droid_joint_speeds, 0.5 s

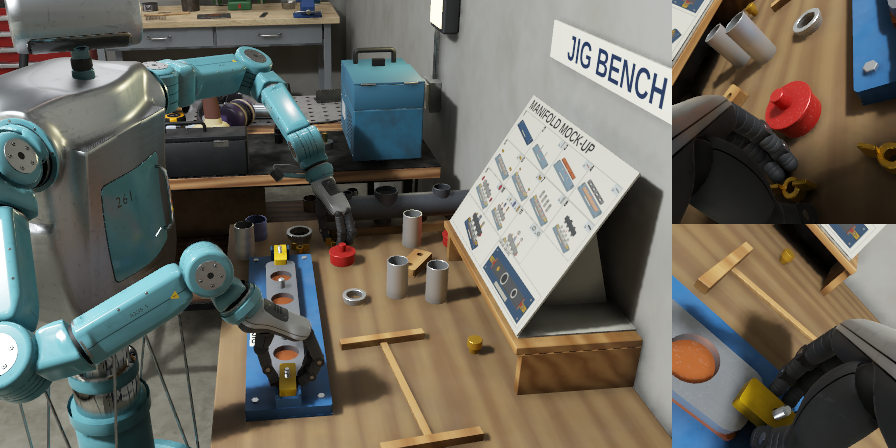R joints 35 44 -29 114 42 -77 19, 507 -239 51, 1 -1 -100, 94 34 1, 28, tips 15 24 124, 21 67 125, 5 68 125. L joints 90 76 -110 120 57 -32 26, 435 288 15, 0 0 -100, -84 54 0, 31, tips 15 -24 124, 21 -70 126, 4 -70 126. Torso joints 307. Base. Camera 809 -1063 713, -24 87 -43, 97 26 -1

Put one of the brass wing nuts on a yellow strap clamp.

[0.00, 0.00, 0.00, 0.00, 0.00, 0.00, 0.00, 0.63, 0.000, 0.000, 0.000, 0.000, 0.000, 0.000, 0.000, 0.000, 0.000, 0.00, 0.00, 0.00, 0.00, 0.00, 0.00, 0.00, 0.88, 0.000, -0.010, 0.000, 0.000, 0.018, 0.001, 0.000, 0.018, 0.000, 0.000, 0.000, 0.000, 0.000]
